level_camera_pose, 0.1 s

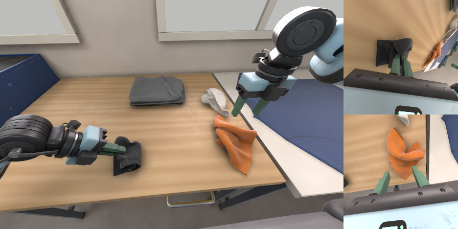R 236 254 261, -1 100 0, 100 1 10, 60. L -171 357 179, 60 76 24, 71 -64 28, 7. Base. Head -6 46. Camera 1213, 0 72 70, 100 0 0
R559563315499600500600501510060 L457589295560576524571436528007 B500500500 E500500

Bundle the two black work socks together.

L455593294564571528565430529005 E500499
